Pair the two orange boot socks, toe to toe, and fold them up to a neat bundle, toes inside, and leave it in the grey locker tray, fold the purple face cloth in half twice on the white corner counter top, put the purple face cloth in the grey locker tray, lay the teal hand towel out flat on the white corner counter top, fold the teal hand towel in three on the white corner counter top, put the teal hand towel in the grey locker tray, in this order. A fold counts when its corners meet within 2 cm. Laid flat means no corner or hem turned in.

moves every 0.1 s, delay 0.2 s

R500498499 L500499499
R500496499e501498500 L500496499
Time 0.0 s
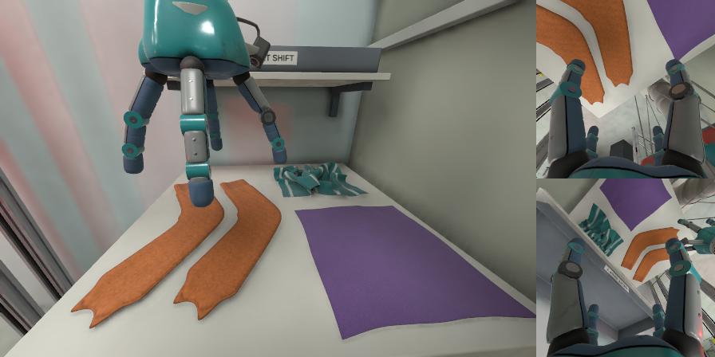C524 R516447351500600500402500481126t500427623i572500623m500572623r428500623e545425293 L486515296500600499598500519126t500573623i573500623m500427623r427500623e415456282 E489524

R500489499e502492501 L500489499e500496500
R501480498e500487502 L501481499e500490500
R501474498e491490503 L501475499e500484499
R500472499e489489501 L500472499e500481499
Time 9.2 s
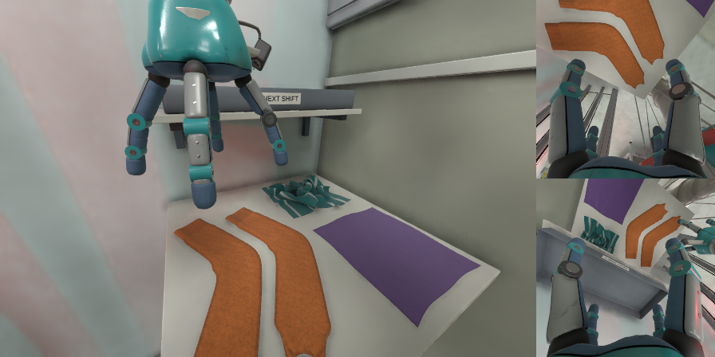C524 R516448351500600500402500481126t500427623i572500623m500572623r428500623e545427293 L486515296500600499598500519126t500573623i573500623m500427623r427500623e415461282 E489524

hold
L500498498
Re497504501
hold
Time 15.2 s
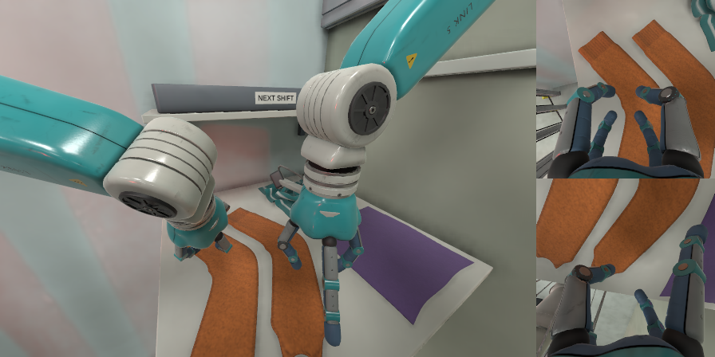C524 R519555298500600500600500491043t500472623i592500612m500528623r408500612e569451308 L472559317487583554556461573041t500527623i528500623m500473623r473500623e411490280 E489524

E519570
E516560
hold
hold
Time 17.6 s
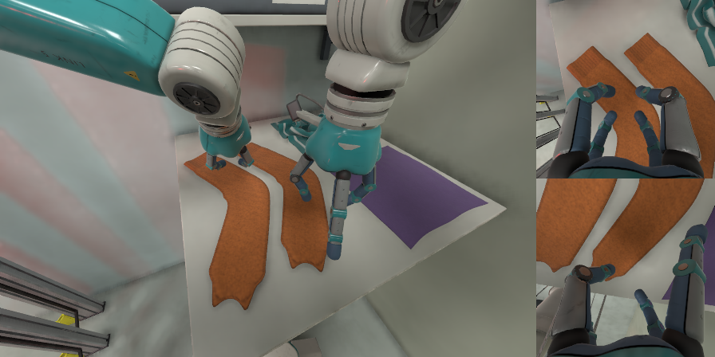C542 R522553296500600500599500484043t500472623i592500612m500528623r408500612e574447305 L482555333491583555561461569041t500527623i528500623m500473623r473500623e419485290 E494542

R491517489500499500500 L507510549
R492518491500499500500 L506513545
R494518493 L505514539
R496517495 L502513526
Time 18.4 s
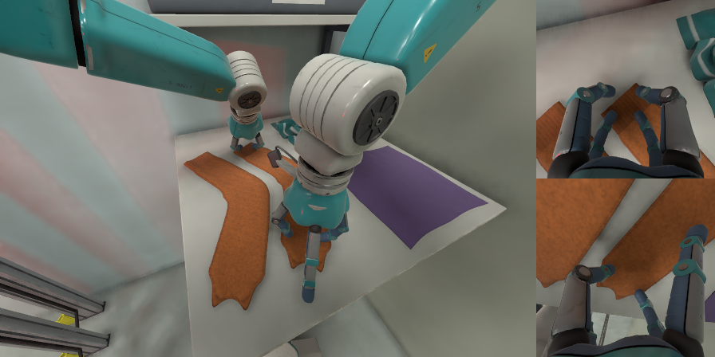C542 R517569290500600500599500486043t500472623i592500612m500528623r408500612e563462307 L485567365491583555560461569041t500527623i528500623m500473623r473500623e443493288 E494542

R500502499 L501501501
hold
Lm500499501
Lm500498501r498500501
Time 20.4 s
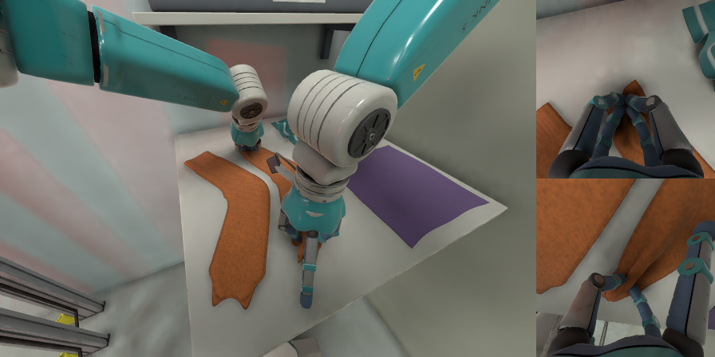C542 R516571290500600500599500486009t500491622i596500609m500513622r404500609e562464307 L486571364491583555560460569004t500508623i509500623m500491624r490500623e446496286 E494542

Rt500504501m500496501 Lt500494499i492500501m500502499r507500499
Rt500504500m500496500 Lt500493499i491500500r509500501
Rt500505497m500493496 Lt500494498i490500498m500507497r509500500
Rt500516489i498500502m500478485r502500502 Lt500485491i475500487m500523488r520500487
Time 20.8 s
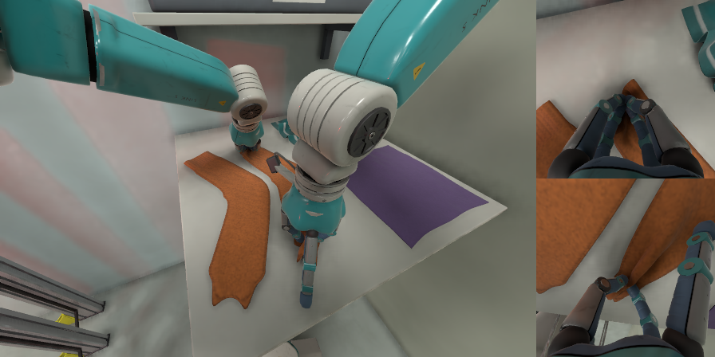C542 R516571290500600501599500486002t500495624i596500609m500510624r404500609e562464307 L486571364491583556560460569002t500506625i508500627m500491625r491500625e445496287 E494542

Rt500524481i496500504m500467473r505500504 Lt500474481i460500471m500539475r532500470
Rt500527478i493500506m500464468r507500506 Lt500468474i453500459m500546463r539500459
Ri494500505 L500501500i454500459r538500461
Ri494500504r505500504 Lr536500464
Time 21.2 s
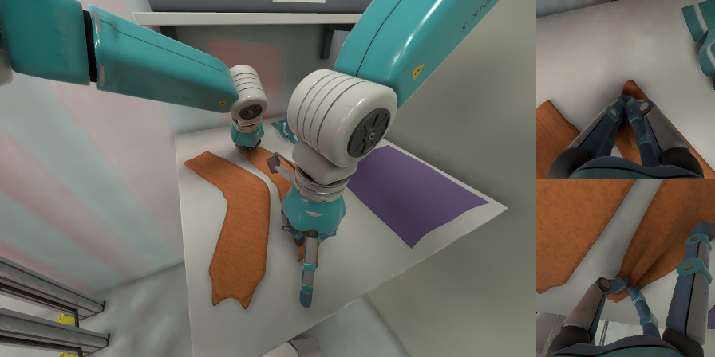C542 R516571290500600501599500486000t500496623i593500611m500510623r407500612e562464307 L486571364491583556560460569000t500505625i504500627m500494626r494500625e445496287 E494542

Ri495500503m500464469r505500503 Li453500458m500541462
Ri496500503r504500503 Lt500470475m500541461
Ri494500503
Rr504500502 Lm500542461
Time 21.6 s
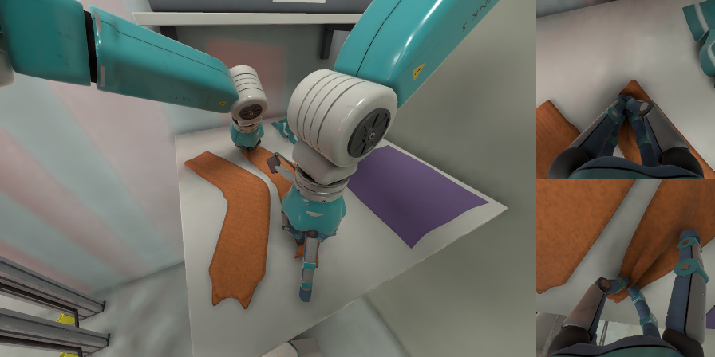C542 R516571290500600501599500486000t500497623i586500617m500510623r414500617e562464307 L486571364491583555560460569000t500505625i505500628m500496626r495500624e445496287 E494542

Ri497500502r501500501
Ri496500502r501500500
Ri496500502r502500501
Ri498500501r502500501
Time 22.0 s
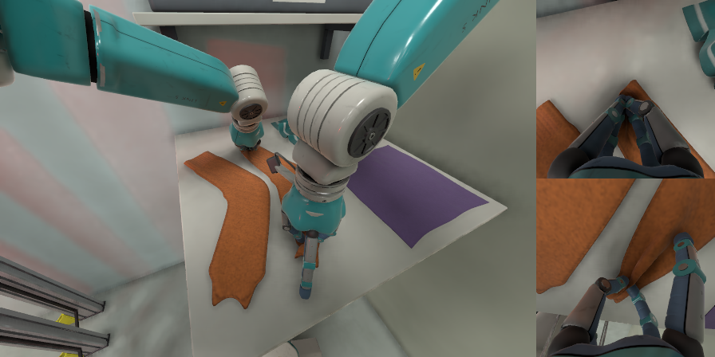C542 R516571290500600501599500486000t500497623i582500619m500510623r416500618e562464307 L486571364491583555560460569000t500504625i505500628m500496626r494500624e445496287 E494542

Ri498500501r504500502
Ri498500501
hold
Rr503500501
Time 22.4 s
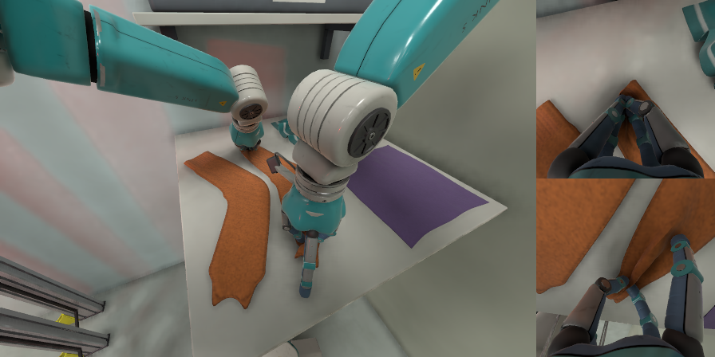C542 R516571290500600501599500486000t500497623i578500621m500510622r419500620e562464307 L486571364491583555560460569000t500504625i505500628m500496626r494500624e445496287 E494542

Rr503500501
Rr503500501
Rr502500501
Ri499500500
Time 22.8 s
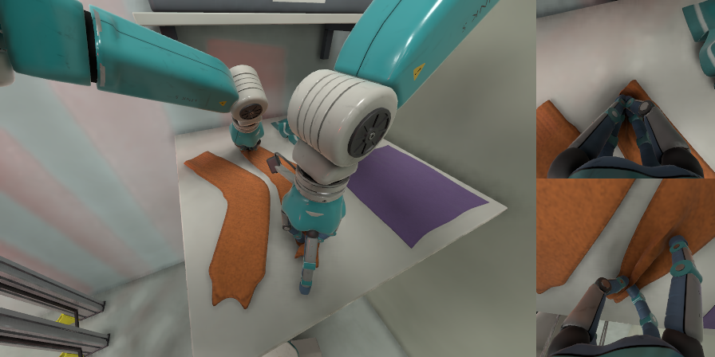C542 R516571290500600501599500486000t500497623i577500622m500510622r423500621e562464307 L486571364491583555560460569000t500504625i505500628m500496626r494500624e445496287 E494542

hold
hold
hold
hold
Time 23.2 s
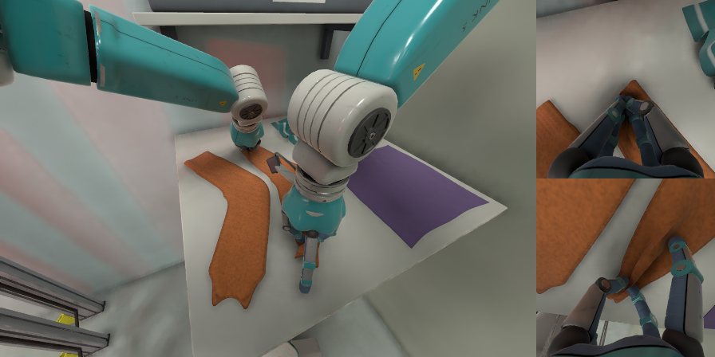C542 R516571290500600501599500486000t500497623i575500622m500509622r424500622e562464307 L486571364491583555560460569000t500504625i505500628m500496626r494500624e445496287 E494542

hold
hold
hold
hold
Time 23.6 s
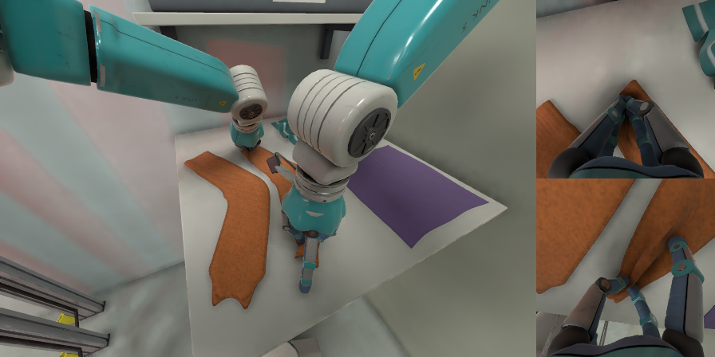C542 R516571290500600501599500486000t500497623i575500622m500509622r425500622e562464307 L486571364491583555560460569000t500504625i505500628m500496626r494500624e445496287 E494542

hold
hold
hold
hold
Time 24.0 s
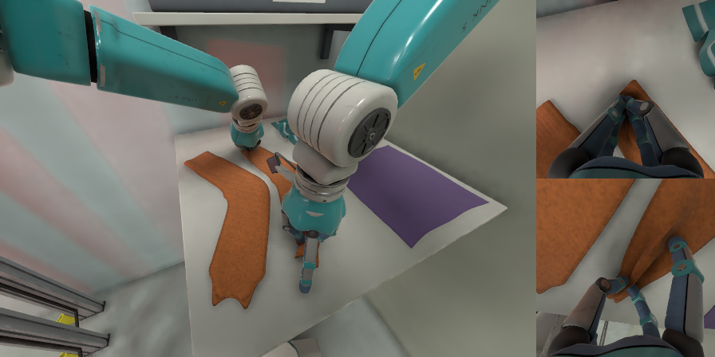C542 R516571290500600501599500486000t500496623i575500622m500509622r425500622e562464307 L486571364491583555560460569000t500504625i505500628m500496626r494500624e445496287 E494542

hold
hold
hold
hold
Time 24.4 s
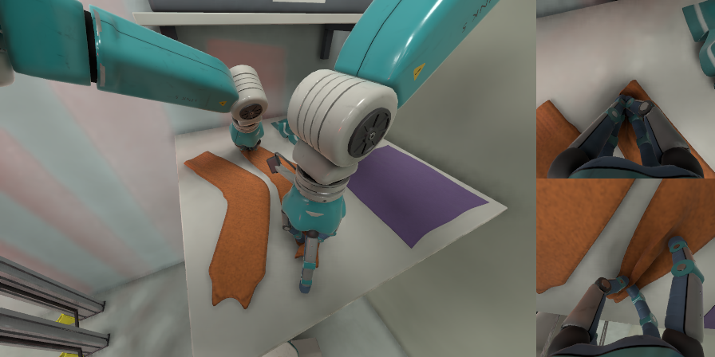C542 R516571290500600501599500486000t500496623i575500622m500509622r425500622e562464307 L486571364491583555560460569000t500504625i505500628m500496626r494500624e445496287 E494542

hold
hold
hold
L501501500
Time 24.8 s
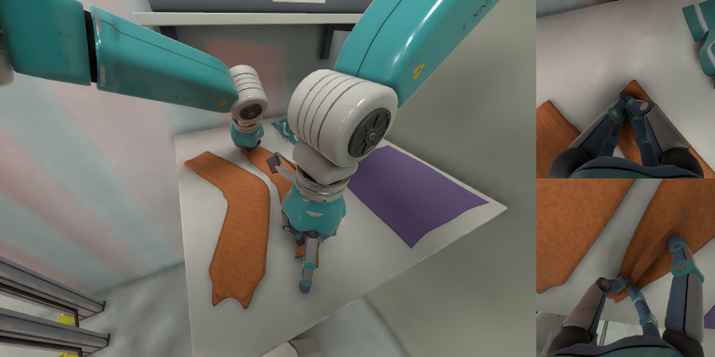C542 R516571290500600501599500486000t500496623i575500622m500509622r425500622e562464307 L486571364491583555560460569000t500504625i505500628m500496626r494500624e445496287 E494542

hold
hold
hold
hold
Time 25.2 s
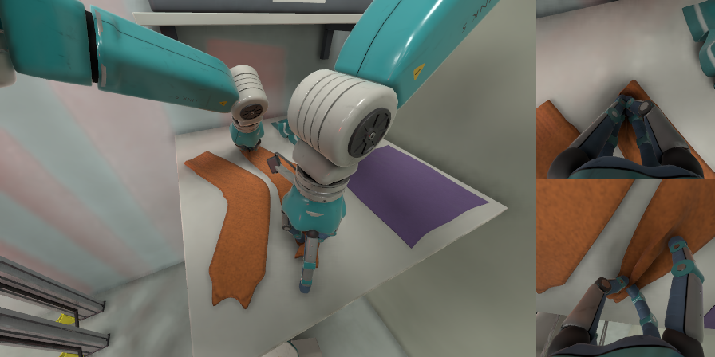C542 R516571290500600501599500486000t500496623i575500622m500509622r425500622e562464307 L486571364491583555560460569000t500504625i505500628m500496626r494500624e445496287 E494542

hold
hold
hold
hold
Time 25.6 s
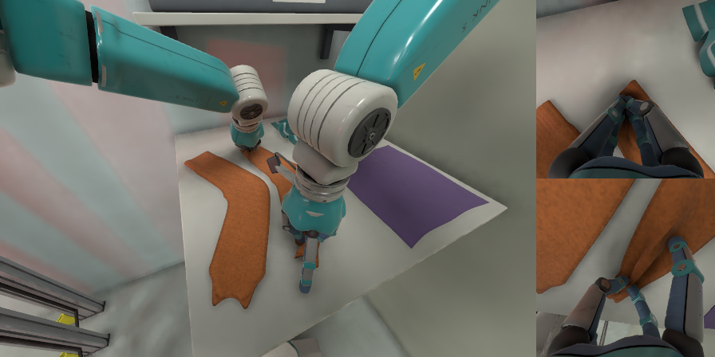C542 R516571290500600501599500486000t500496623i575500622m500509622r425500622e562464307 L486571364491583555560460569000t500504625i505500628m500496626r494500624e445496287 E494542

hold
hold
hold
hold
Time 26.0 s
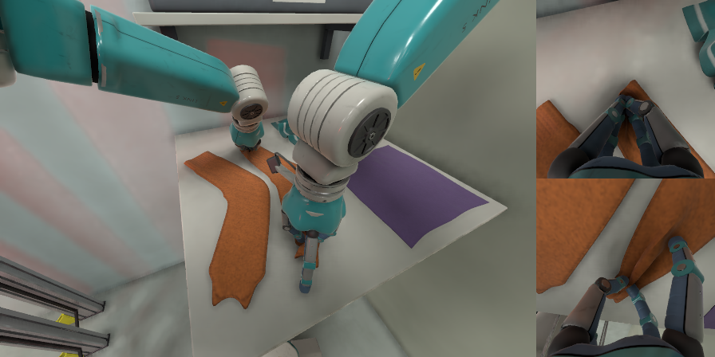C542 R516571290500600501599500486000t500496623i575500622m500509622r425500622e562464307 L486571364491583555560460569000t500504625i505500628m500496626r494500624e445496287 E494542

hold
hold
hold
hold
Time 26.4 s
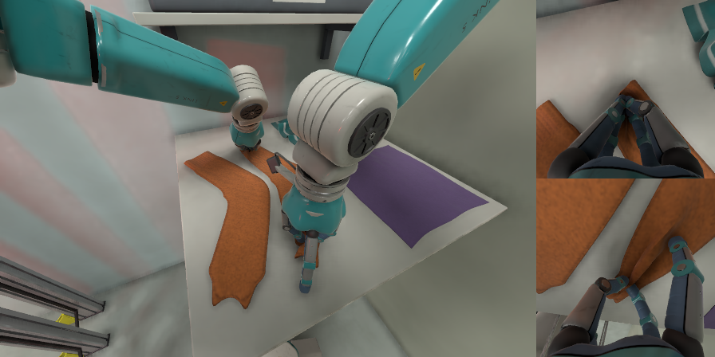C542 R516571290500600501599500486000t500496623i575500622m500509622r425500622e562464307 L486571364491583555560460569000t500504625i505500628m500496626r494500624e445496287 E494542

hold
hold
hold
hold
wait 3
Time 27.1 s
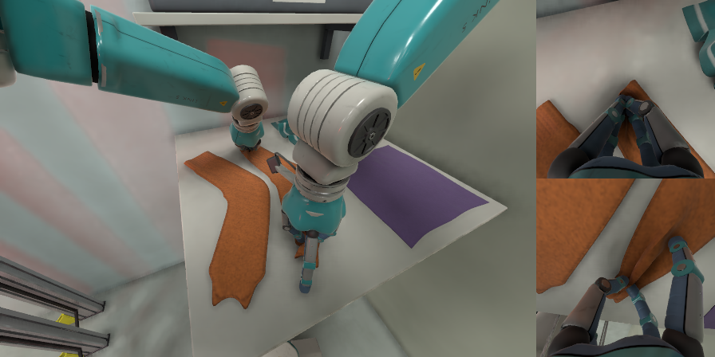C542 R516571290500600501599500486000t500496623i575500622m500509622r425500622e562464307 L486571364491583555560460569000t500504625i505500628m500496626r494500624e445496287 E494542

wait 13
R497486499 L498487496504500501500
R492471498 L494473492508500501500
R487463497 L488465490510500501500
R483465495e491474496 L485467487509500501500
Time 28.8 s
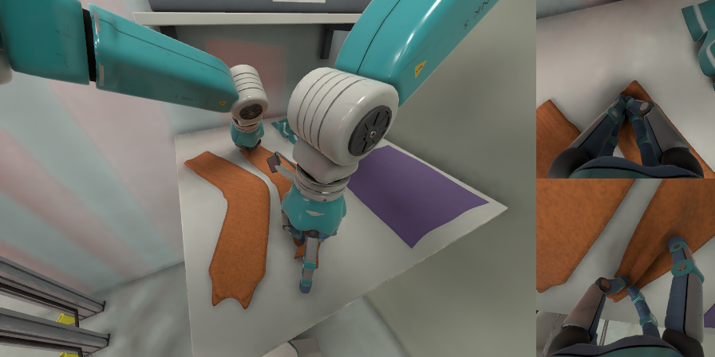C542 R516569290500600500599500486000t500496623i575500622m500509622r425500622e562462307 L486569363490582557561459568000t500504625i505500627m500495626r495500624e443495287 E494542

R478470493 L480472487508500501500
R473477490 L474478487506500501500
R469488488500499500500 L469489486503499501500t500498498i496500495m500503496r503500498
R468499488 L467498487499498500500i497500495m500502496r502500498e469492496
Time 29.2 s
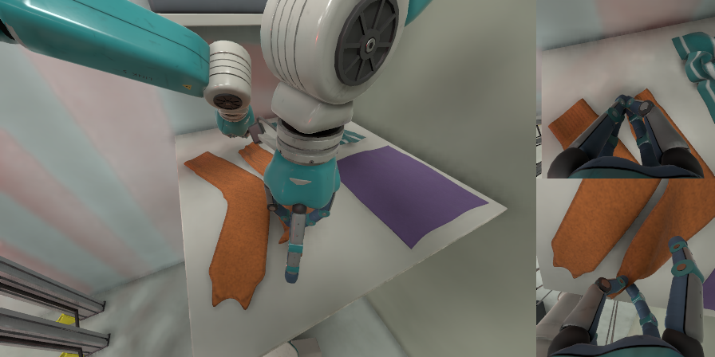C542 R509555288500600501599500486000t500496623i575500622m500509622r425500622e559452305 L479556359489573568561451562000t500504625i505500627m500495626r495500624e427487290 E494542

R470510488500498501500 L468510488496498499500t500497497i495500494m500504495r503500497e474498495
R473519488500498501500 L471517490494498499500t500495497i493500494m500506495r506500496
R479522490500498500500 L477521492493498499500t500494497i491500494m500508495r508500496
R485520493 L483518495494499499500t500494497
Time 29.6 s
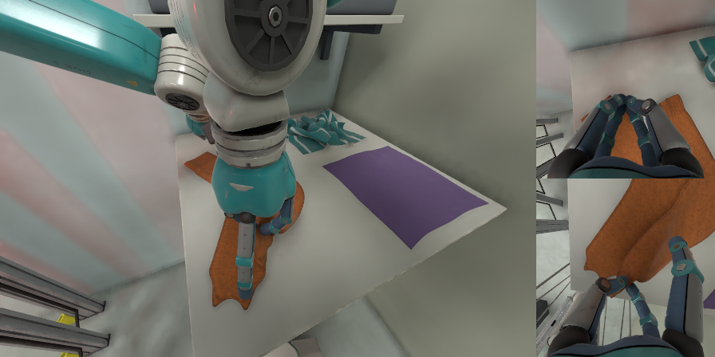C542 R496555284500600500599500487000t500496623i575500622m500509622r425500622e548455303 L465555354488573568560451563000t500506624i508500626m500493625r492500625e414484289 E494542

R490518495 L488516496494500499500
R493517495 L491514498495500499500t500495497
R494517496 L492514499495500499500
R495516497 L493513498495500499500
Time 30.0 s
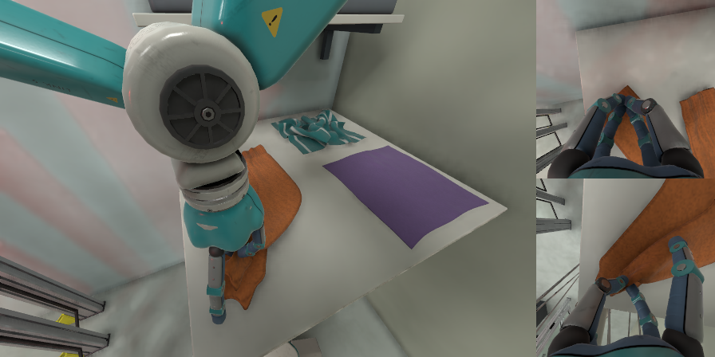C542 R489564281500600500599500489000t500496623i575500622m500509622r425500622e540463301 L457564351488579560558456569000t500506624i508500625m500494624r492500624e409486287 E494542

R497509497 L496507499r507500496
R499502498 L499502499i492500495
Lm500507496
hold
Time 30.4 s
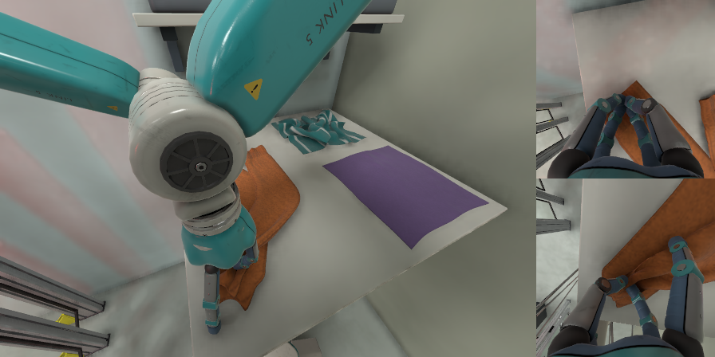C542 R486570279500600500599500489000t500496623i575500622m500509622r425500622e537469300 L455570350489583555558460571000t500506624i508500625m500494624r492500624e408489286 E494542

Li492500496
L501497499t500496497r506500497
L502492498t500505499i502500498m500497499r497500499
L503487498t500521501i519500500m500480501r481500501
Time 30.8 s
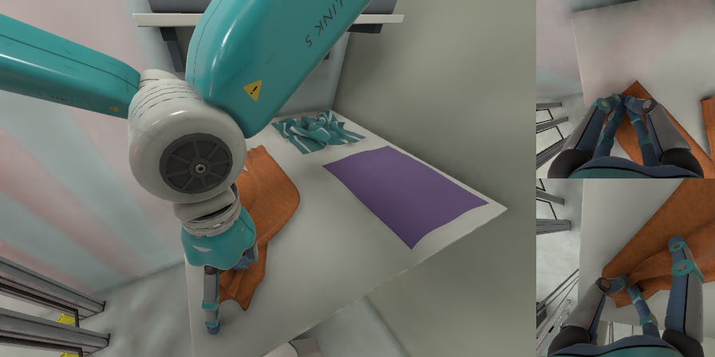C542 R486570279500600500599500489000t500496623i575500622m500509622r425500622e537469300 L455570350489583555558460571000t500506624i508500625m500494624r492500624e408489286 E494542

L505485498t500527500i530500499m500471500r470500500
L508485498t500525500i527500500m500472500r473500500
L514487500t500515499m500482499r483500499
L521491502499501500500r493500499
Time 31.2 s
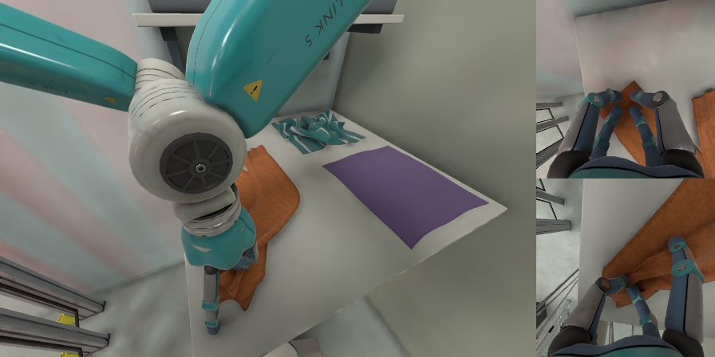C542 R486570279500600500599500489000t500496623i575500622m500509622r425500622e537469300 L456566350489583555558460571030t500523624i521500624m500480624r478500624e408487287 E494542

L525495505i502500499m500497499
L527497506499501500500e526500506
L527498506t500499500
L527498506r501500500
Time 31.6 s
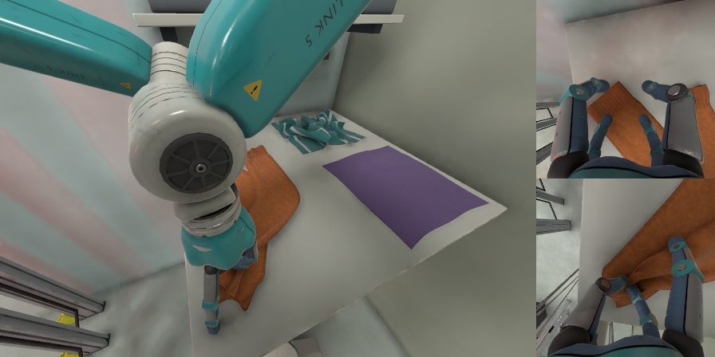C542 R486570279500600500599500489000t500496623i575500622m500509622r425500622e537469300 L464562351489583554558461571062t500538623i538500624m500462623r462500623e414486289 E494542

L527499506499501500500i499500500m500501500
L527499506
L527499506
L526499506500501499500
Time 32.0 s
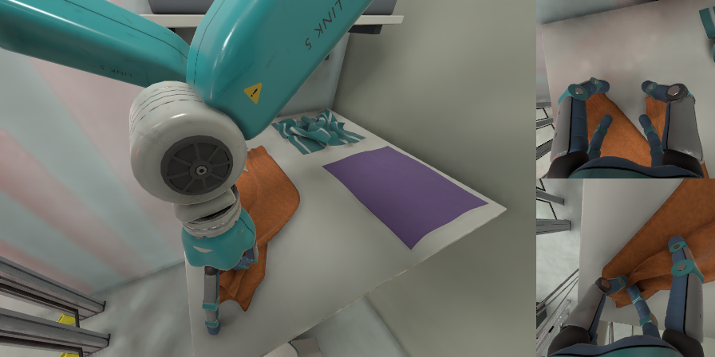C542 R486571279500600500599500489000t500496623i575500622m500509622r425500622e537469300 L475563354490584553559462571061t500537623i537500623m500462623r462500623e425487290 E494542

L522503507
L516507507499501500500
L511509507
L507509507
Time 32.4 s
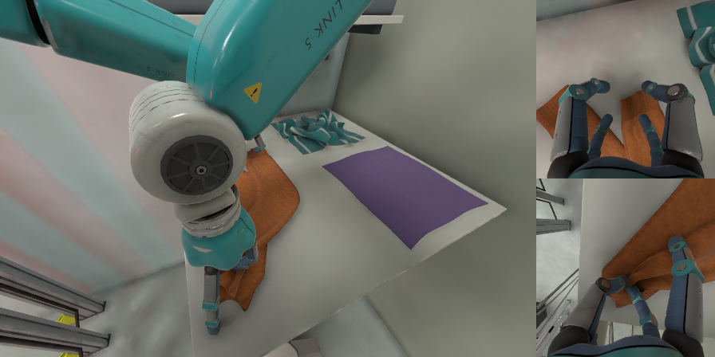C542 R486571279500600500599500489000t500496623i575500622m500509622r425500622e537469300 L486564357491584553559462571060t500537623i537500623m500463623r463500623e437489290 E494542

L505510506
L503510505
L501506502
L500502500
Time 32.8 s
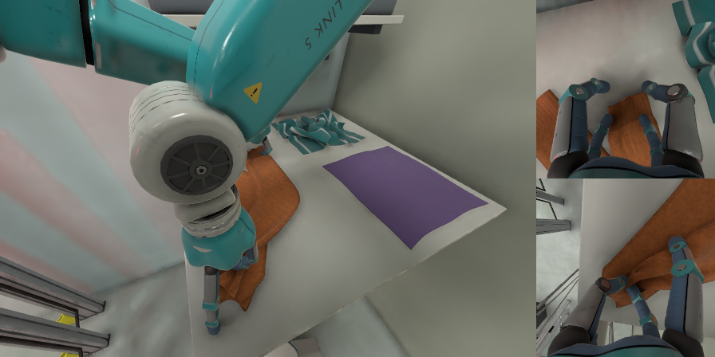C542 R486571279500600500599500489000t500496623i575500622m500509622r425500622e537469300 L490568360491585552560463571060t500537623i537500623m500463623r463500623e446493287 E494542

hold
Lm500498501r497500501
Lt500496500i496500500m500502501r503500501
L499502499t500495500i495500500m500504501r504500501
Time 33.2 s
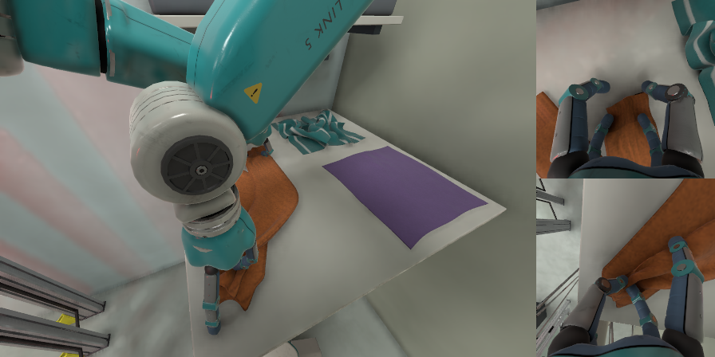C542 R486571279500600500599500489000t500496623i575500622m500509622r425500622e537469300 L490569361492585552560463571059t500537623i537500623m500465622r465500623e448494287 E494542

L499502498t500495500r504500500
L500502497t500495500i495500500m500504500r504500500
Lt500495500i496500500m500504500r504500500
L500501497t500495500i496500500m500504500r504500500
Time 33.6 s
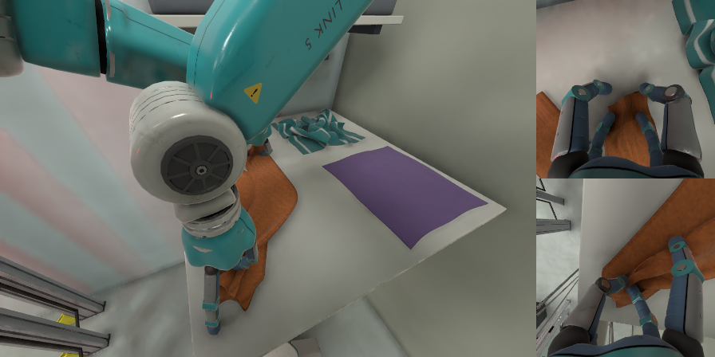C542 R486571279500600500599500489000t500496623i575500622m500509622r425500622e537469300 L490570361492585552560463571050t500533623i533500623m500469623r470500623e448494287 E494542

L500501497t500495500i496500500m500503501r504500501
L500501497t500495500i496500500m500503501r503500501
L500501497t500495500i496500500m500503501r503500501
L500501497t500495500i496500500m500504500r504500500
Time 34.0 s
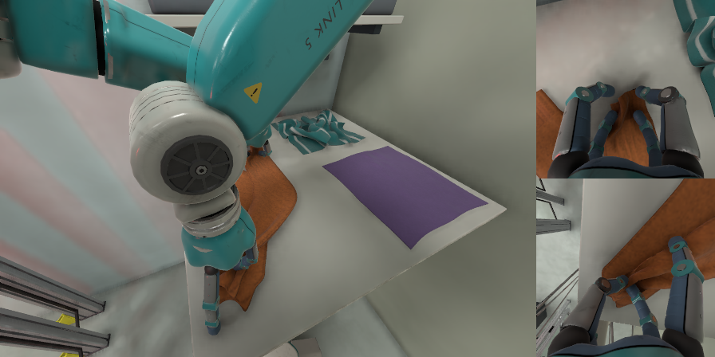C542 R486571279500600500599500489000t500496623i575500622m500509622r425500622e537469300 L491570360492585552560463571038t500526623i528500623m500475622r475500622e448495286 E494542

L499501497t500495500i496500500m500504500r504500500
Lt500495500i496500500m500504500r504500500
L500500497t500495500i496500500m500503501r503500501
L500500497t500495500i495500500m500503501r503500501
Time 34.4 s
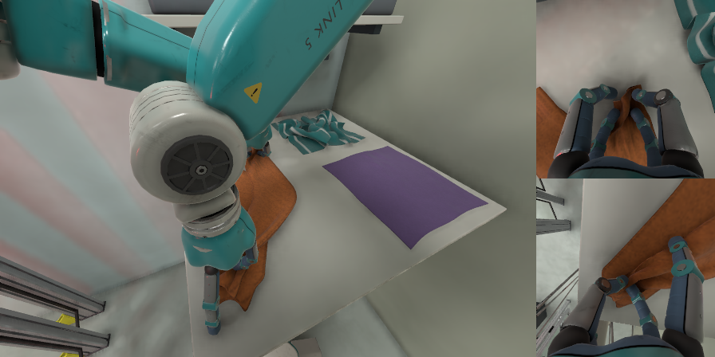C542 R486571279500600500599500489000t500496623i575500622m500509622r425500622e537469300 L491571359492585552560463571027t500520623i524500623m500480622r481500622e447495287 E494542

L500500498t500495500m500503501r503500501
L500500498t500495500i495500500m500504500r504500500
L500501497t500495500i495500500m500504500r504500500
Lt500495500i495500500m500504500r505500500
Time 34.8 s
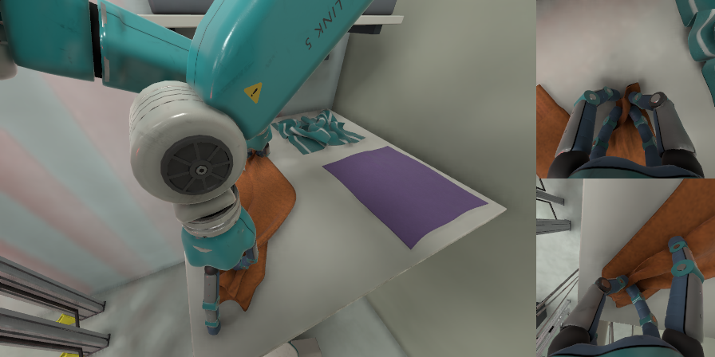C542 R486571279500600500599500489000t500496623i575500622m500509622r425500622e537469300 L491571359492585552560463571016t500514623i519500623m500485623r486500623e447495287 E494542

L500500497t500495500i495500500m500504500
L500501497t500494500i495500500m500505500r505500500
L500501497t500494499i494500500m500505500r506500500
L500502497t500492498i493500499m500501499r506500499
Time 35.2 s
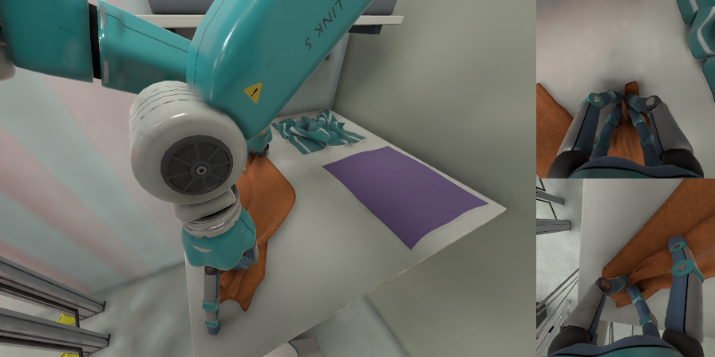C542 R486571279500600500599500489000t500496623i575500622m500509622r425500622e537469300 L491571358491585552560463571008t500509624i514500624m500488623r489500623e446495287 E494542

L500503497t500497498i492500499m500501499r502500499
Li490500498
Lt500489494i487500493m500511495r512500494
Lt500479487i473500481m500525484r526500483
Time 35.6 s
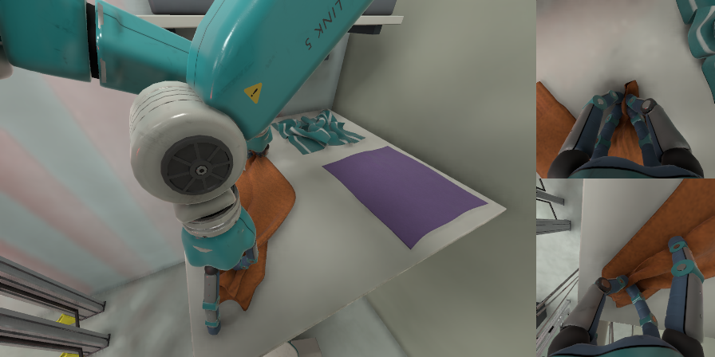C542 R486571279500600500599500489000t500496623i575500622m500509622r425500622e537469300 L491571357491585553560462571007t500508625i513500626m500488624r490500625e446495287 E494542

L500502498500500500500t500471478i463500467m500535471r537500469
Lt500469476i462500464m500537468r538500465
hold
Li463500465r537500466
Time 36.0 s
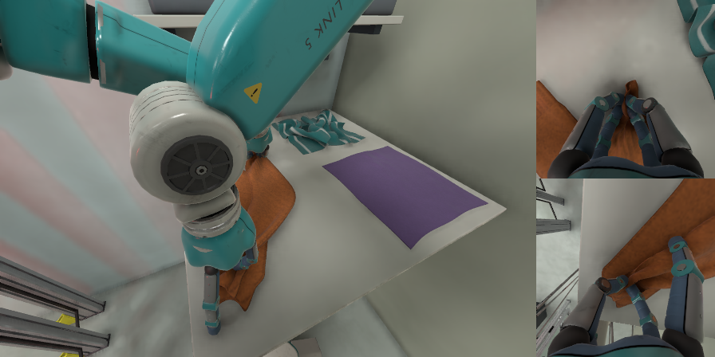C542 R486571279500600500599500489000t500496623i575500622m500509622r425500622e537469300 L491572357491585553560462571004t500507624i510500624m500490623r492500623e446495287 E494542

hold
hold
hold
hold
hold
hold
Li463500466
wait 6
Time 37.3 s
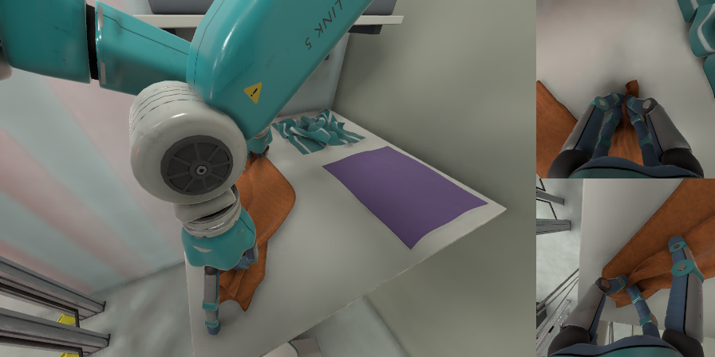C542 R486571279500600500599500489000t500496623i575500622m500509622r425500622e537469300 L491572357492585553560462570003t500507624i510500624m500490623r492500623e446495287 E494542

hold
hold
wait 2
Lt500471477
hold
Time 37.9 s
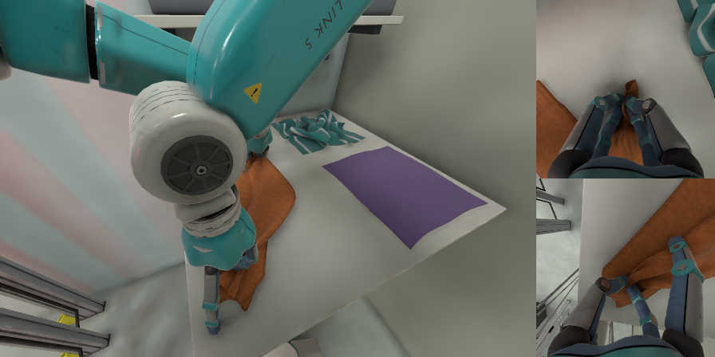C542 R486571279500600500599500489000t500496623i575500622m500509622r425500622e537469300 L491572357492585553560462571002t500506624i510500624m500490623r493500623e445495287 E494542

hold
R499489500 L497486496503498501500
R499478500 L493471494507497501500
R499475500 L486464494509495501500
R499478500 L481468493508493502500
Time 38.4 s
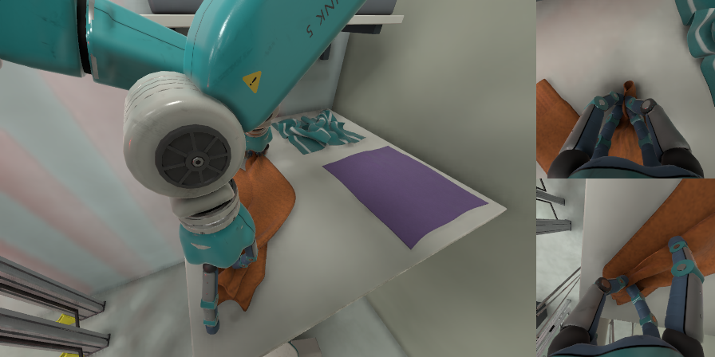C542 R486568279500600500599500489000t500496623i575500622m500509622r425500622e537468300 L490568356490583555559461570002t500506624i510500624m500490623r493500623e444494287 E494542

R499482499 L475475494507490502500
R499487499 L469482495506488502500
R499492499 L465490494505486502500
R499498499 L464496493503486501500
